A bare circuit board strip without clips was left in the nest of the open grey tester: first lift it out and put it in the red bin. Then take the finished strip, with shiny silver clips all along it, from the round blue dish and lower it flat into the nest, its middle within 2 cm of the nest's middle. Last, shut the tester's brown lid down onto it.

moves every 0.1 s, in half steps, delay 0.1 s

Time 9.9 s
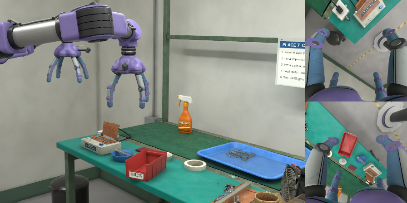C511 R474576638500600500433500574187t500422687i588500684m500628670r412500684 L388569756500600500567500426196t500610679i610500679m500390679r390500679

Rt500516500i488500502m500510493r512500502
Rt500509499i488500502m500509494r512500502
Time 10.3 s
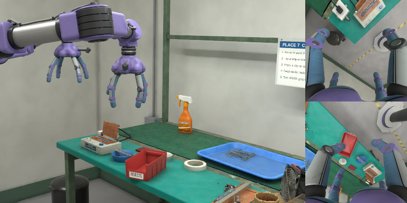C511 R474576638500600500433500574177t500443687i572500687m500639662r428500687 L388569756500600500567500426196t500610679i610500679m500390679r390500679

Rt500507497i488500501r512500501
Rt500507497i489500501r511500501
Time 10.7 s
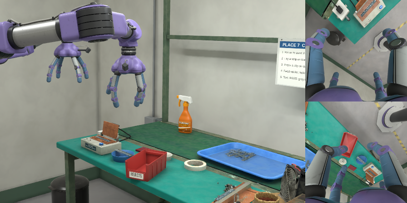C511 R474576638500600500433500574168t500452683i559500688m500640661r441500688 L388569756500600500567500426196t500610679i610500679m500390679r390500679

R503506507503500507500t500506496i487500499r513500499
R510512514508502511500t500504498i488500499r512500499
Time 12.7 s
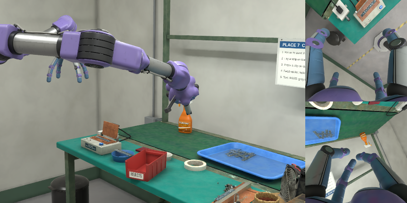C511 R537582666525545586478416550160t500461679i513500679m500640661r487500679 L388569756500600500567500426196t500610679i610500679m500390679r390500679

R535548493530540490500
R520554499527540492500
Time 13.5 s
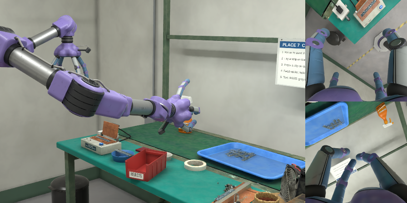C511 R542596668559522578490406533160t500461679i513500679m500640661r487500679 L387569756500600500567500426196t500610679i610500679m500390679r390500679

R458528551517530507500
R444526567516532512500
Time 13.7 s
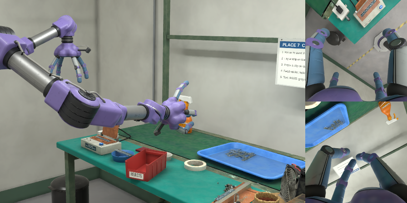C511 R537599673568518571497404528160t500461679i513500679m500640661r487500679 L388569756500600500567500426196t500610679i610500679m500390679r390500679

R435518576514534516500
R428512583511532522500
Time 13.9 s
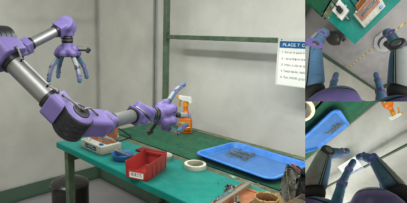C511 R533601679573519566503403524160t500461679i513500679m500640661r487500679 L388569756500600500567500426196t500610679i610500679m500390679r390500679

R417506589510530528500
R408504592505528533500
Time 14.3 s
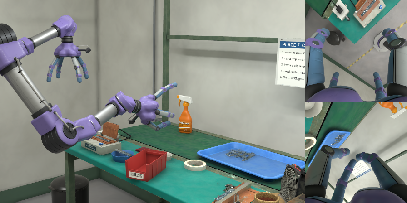C511 R513604699580535549532406515160t500461679i513500679m500640661r487500679 L387569756500600500567500426196t500610679i610500679m500390679r390500679

R396512576492512543500
R395514568488506545500
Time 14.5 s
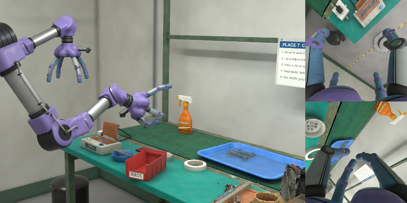C511 R504605705577545546543411515160t500461679i513500679m500640661r487500679 L388569756500600500567500426196t500610679i610500679m500390679r390500679

R397518558484502544500
R396516552480500544500
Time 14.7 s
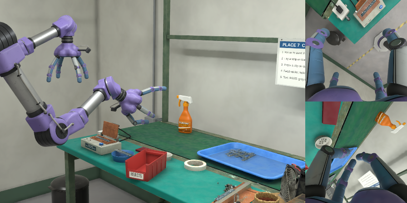C511 R493607712569559542557420519160t500461679i513500679m500640661r487500679 L387569756500600500567500426196t500610679i610500679m500390679r390500679

R394516546476496543500
R396516538474492541500
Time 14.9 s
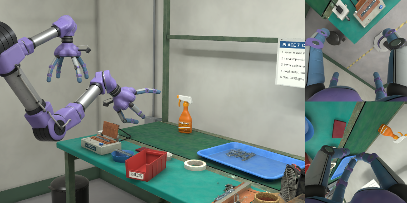C511 R481609717559571538568431525160t500461679i513500679m500640661r487500679 L387569756500600500567500426196t500610679i610500679m500390679r390500679

R398518532474488539500
R401518526472486538500
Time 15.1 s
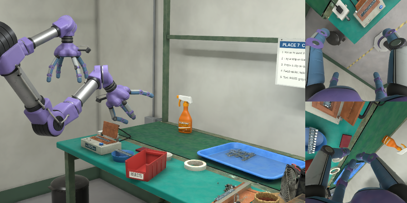C511 R469611721547582533576444533160t500461679i513500679m500640661r487500679 L388569756500600500567500426196t500610679i610500679m500390679r390500679

R406516523471482536500
R412514520471480532500
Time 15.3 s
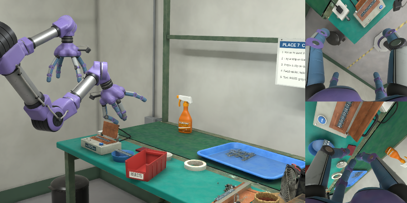C511 R458613723534590526580458542160t500461679i513500679m500640661r487500679 L388569756500600500567500426196t500610679i610500679m500390679r390500679

R425514516474480529500
R439514514474482525500
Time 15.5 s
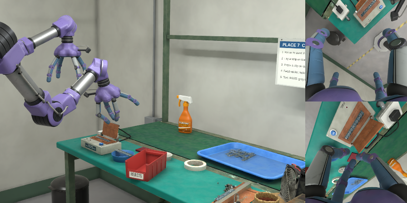C511 R446615726520596518580474555160t500461679i513500679m500640661r487500679 L387569756500600500567500426196t500610679i610500679m500390679r390500679

R454512510479484519500
R465510507484486514500
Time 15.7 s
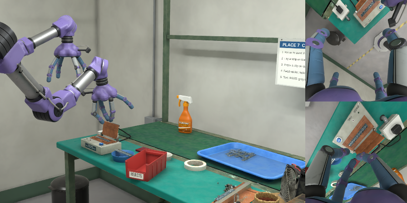C511 R441616727512599511577484561160t500461679i513500679m500640661r487500679 L388569756500600500567500426196t500610679i610500679m500390679r390500679

R477506505488490510500
R487504504493494507500
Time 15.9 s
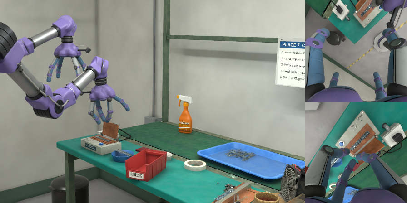C511 R438617727509599508576488564160t500461679i513500679m500640661r487500679 L387569756500600500567500426196t500610679i610500679m500390679r390500679

R496502501497496504500
hold
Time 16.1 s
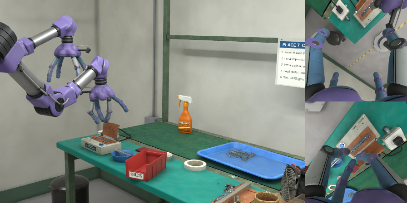C511 R437617727507600506574491566160t500461679i513500679m500640661r487500679 L388569756500600500567500426196t500610679i610500679m500390679r390500679

hold
hold
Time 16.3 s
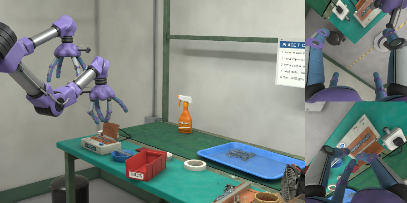C511 R437617727506600506574491567160t500461679i513500679m500640661r487500679 L388569756500600500567500426196t500610679i610500679m500390679r390500679

R501510506
R502520512498500502500
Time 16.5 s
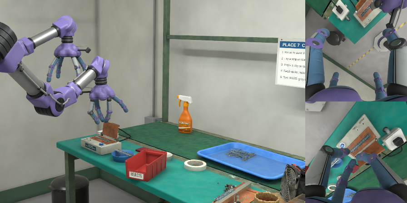C511 R437617727506600506574491567160t500461679i513500679m500640661r487500679 L387569756500600500567500426196t500610679i610500679m500390679r390500679

R503534523495500503500
R504544529495502505500
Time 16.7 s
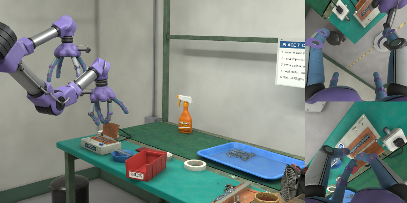C511 R438620729505600505574493567160t500461679i513500679m500640661r487500679 L387569756500600500567500426196t500610679i610500679m500390679r390500679

R503556535495502505500
R505564535495500505500
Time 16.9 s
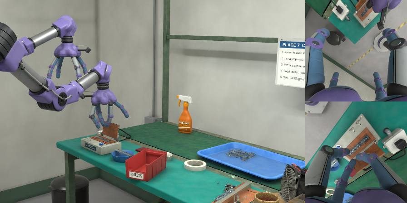C511 R438627733502600501575497566160t500461679i513500679m500640661r487500679 L388569756500600500567500426196t500610679i610500679m500390679r390500679

R504562527497500504500
R502554514
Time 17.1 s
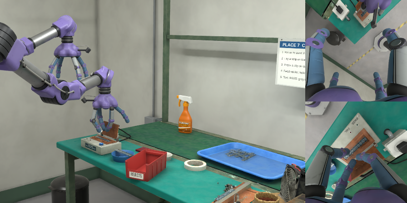C511 R438632736501600499575500566160t500461679i513500679m500640661r487500679 L387569756500600500567500426196t500610679i610500679m500390679r390500679

R501540504502500500500
R500528502
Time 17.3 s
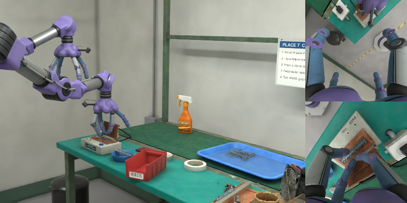C511 R438638737500600499575500566160t500461679i513500679m500640661r487500679 L388569756500600500567500426196t500610679i610500679m500390679r390500679

R502520502
R500516500
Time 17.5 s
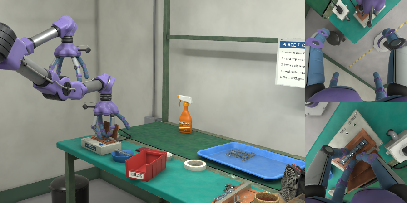C511 R438640737500600499575500566160t500461679i513500679m500640661r487500679 L388569756500600500567500426196t500610679i610500679m500390679r390500679

R502514500
R500514500
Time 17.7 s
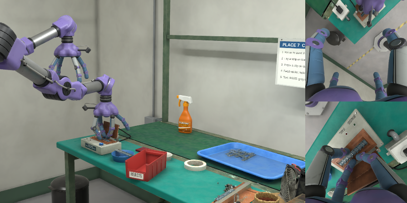C511 R438641737500600500575500566160t500460679i513499679m500640661r487499679 L387569756500600500567500426196t500610679i610500679m500390679r390500679

R500516498i499501500r501501500
Ri499502500r501502500
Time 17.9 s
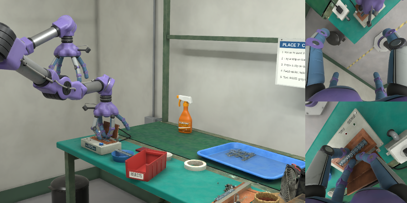C511 R439641737500600500575500566161t500460679i512499679m500640661r487499679 L387568755500600500567500426196t500610679i610500679m500390679r390500679

Rt500501499i499504500r502504499
hold
Ri499506499r502506499
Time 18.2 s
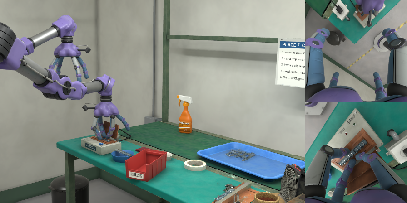C511 R439641737500600500575500566160t500460679i512499679m500640661r487499679 L387568755500600500567500426196t500610679i610500679m500390679r390500679

R499512496
R497502493
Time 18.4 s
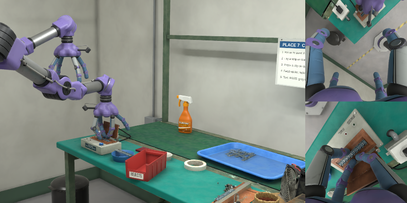C511 R438641737500600500575500566159t500461678i512499679m500640661r488500679 L387569756500600500567500426196t500610679i610500679m500390679r390500679

R497498495t500499501r499499501
R498496498r498496502
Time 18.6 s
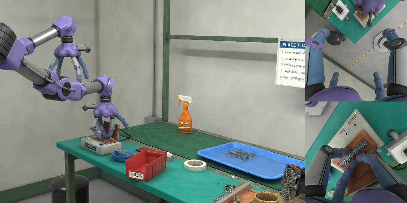C511 R438642737500600500575500566159t500461678i511503678m500640661r489503678 L388569756500600500567500426196t500610679i610500679m500390679r390500679

Rr499496501
Rr500499500
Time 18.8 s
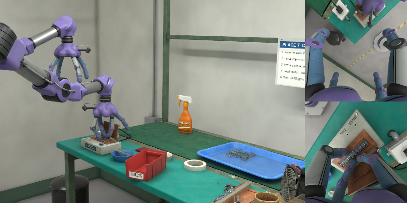C511 R438641736500600500575500566160t500460679i511505678m500640661r488501679 L388569756500600500567500426196t500610679i610500679m500390679r390500679

hold
Rt500510500
Rt500507502
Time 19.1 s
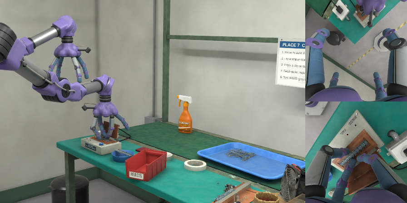C511 R438641736500600500575500566160t500461679i511505678m500640661r488499679 L387569756500600500567500426196t500610679i610500679m500390679r390500679

Rt500507502
Rt500507501
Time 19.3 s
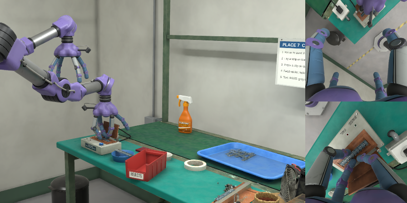C511 R438641736500600500575500566154t500467680i511505678m500640661r488499679 L387569756500600500567500426196t500610679i610500679m500390679r390500679

Rt500507501
Rt500508501
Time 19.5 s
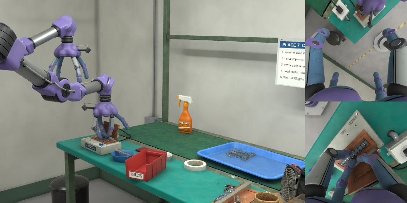C511 R438641736500600500575500566150t500470681i511505678m500640661r488499679 L387569756500600500567500426196t500610679i610500679m500390679r390500679

Rt500509500
Rt500514496
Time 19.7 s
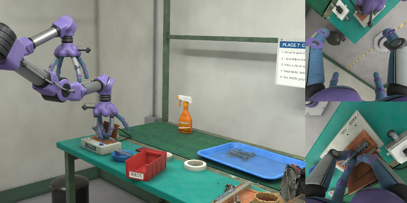C511 R438640736500600500575500566148t500472683i511505678m500640661r488500679 L387569756500600500567500426196t500610679i610500679m500390679r390500679

Rt500521490r500500499
Rt500517491r500499499
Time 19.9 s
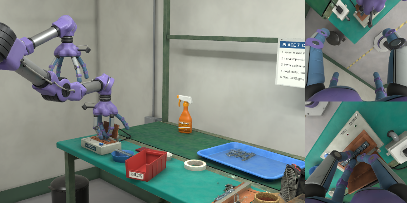C511 R438640736500600500575500566145t500476683i511505678m500640661r488501679 L387569756500600500567500426196t500610679i610500679m500390679r390500679

Rt500509493r500498499
Rt500504495r500495500
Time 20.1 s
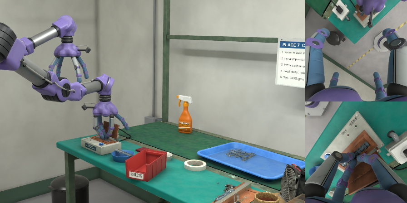C511 R437641736500600499575501566138t500482680i511505678m500640661r488503678 L387569756500600500567500426196t500610679i610500679m500390679r390500679

Rt500501496r499492501
Rt500502496r499492501
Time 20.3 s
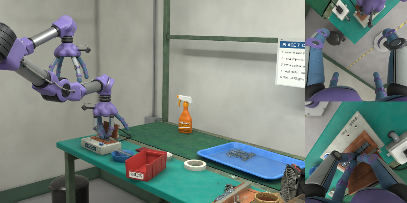C511 R437641736500600499575501566139t500481678i511505678m500640661r488502678 L387569756500600500567500426196t500610679i610500679m500390679r390500679

Rt500502497r499492501
R500498500
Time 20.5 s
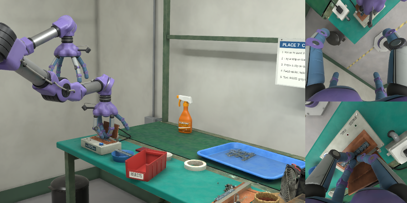C511 R438641736500600500575500566142t500479677i511505678m500640661r488500679 L388569756500600500567500426196t500610679i610500679m500390679r390500679

R500496500
R500494500
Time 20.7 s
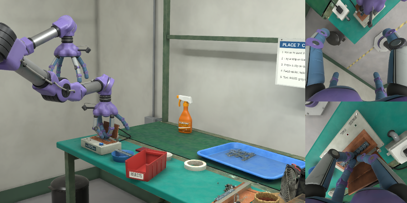C511 R438641736500600500575500566143t500478677i511505678m500640661r488499679 L388569756500600500567500426196t500610679i610500679m500390679r390500679

R500488500
R500480500
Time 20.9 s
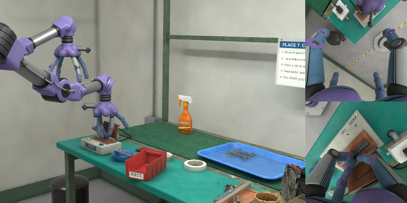C511 R438640736500600500575500566143t500477677i511505678m500640661r488499679 L388569756500600500567500426196t500610679i610500679m500390679r390500679

R500474500
R498468500
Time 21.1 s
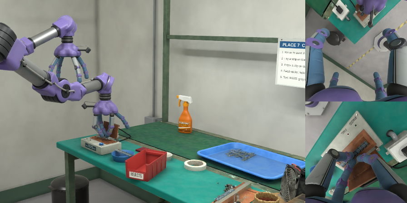C511 R438638736500600500575500566143t500478677i511505678m500640661r488499679 L387569756500600500567500426196t500610679i610500679m500390679r390500679

R496472497
hold
